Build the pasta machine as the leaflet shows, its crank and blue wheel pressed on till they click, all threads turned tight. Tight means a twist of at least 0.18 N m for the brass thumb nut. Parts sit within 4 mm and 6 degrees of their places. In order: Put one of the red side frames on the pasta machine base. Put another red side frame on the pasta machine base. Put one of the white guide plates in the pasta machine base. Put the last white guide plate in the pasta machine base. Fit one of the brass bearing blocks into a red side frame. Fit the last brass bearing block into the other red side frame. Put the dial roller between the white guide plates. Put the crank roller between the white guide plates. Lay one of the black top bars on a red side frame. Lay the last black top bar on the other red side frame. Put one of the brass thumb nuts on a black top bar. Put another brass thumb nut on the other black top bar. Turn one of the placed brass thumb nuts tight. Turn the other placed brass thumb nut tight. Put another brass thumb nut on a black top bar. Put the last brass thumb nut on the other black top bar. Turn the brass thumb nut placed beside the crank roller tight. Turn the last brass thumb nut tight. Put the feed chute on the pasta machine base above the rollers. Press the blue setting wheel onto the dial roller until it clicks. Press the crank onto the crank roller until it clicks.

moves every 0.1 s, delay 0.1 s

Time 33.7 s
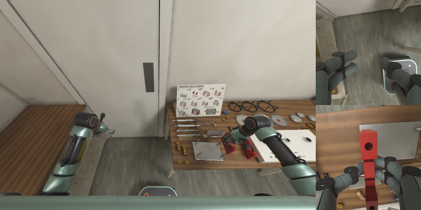C549 R614666317494600500400494504009t500488644i512514646m488514646e622602237 L419659332500597524599504484036t500527646i512474647m488474647e409623242 E500549

hold
hold
R499498499t500530482m500472486
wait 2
R499501499
R499505499
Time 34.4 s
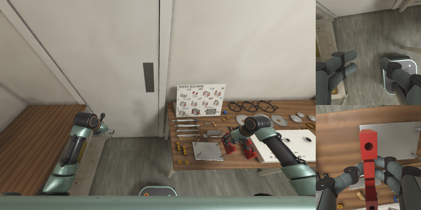C549 R614666317495600500400495504009t500487644i512514646m488514646e622603237 L419659332500597524599504484036t500527646i512474647m488474647e409623242 E500549

R499512499
R499519499
R499523498
R499523499
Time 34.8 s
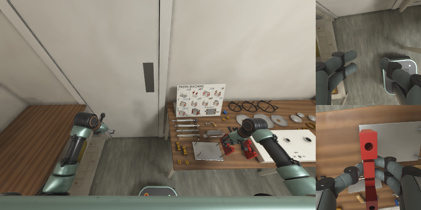C549 R614673317494600500400494504009t500487644i512514646m488514646e617608237 L419659332500597524599504484036t500527646i512474647m488474647e409623242 E500549

R499524499
R499524499
R500524499
R500522499
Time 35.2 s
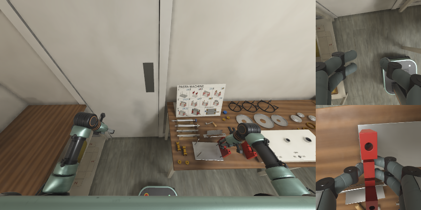C549 R614685317494600500400494504009t500487644i512514646m488514646e611613238 L419659332500597524599504484036t500527646i512474647m488474647e409623242 E500549

R499518499i500471484m500472485
R499512499
R500506499
R500502498
